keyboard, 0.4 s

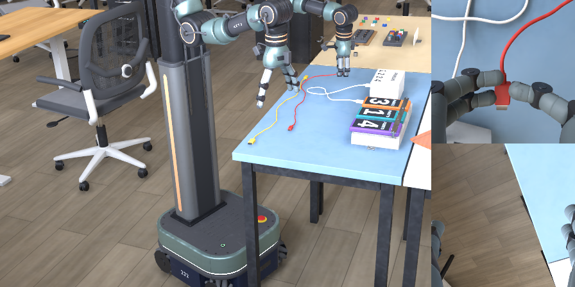R 130 606 1488, 0 100 0, 70 0 71, 126, tips 0 -75 146, 12 74 147, -12 74 147. L 427 776 2071, -2 99 10, 1 -10 99, 8, tips 0 14 129, 12 -8 132, -12 -14 131. Base. Camera 839, -3 45 89, 100 7 0

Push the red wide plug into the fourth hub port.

L> d8 f6 s78 e15 x8
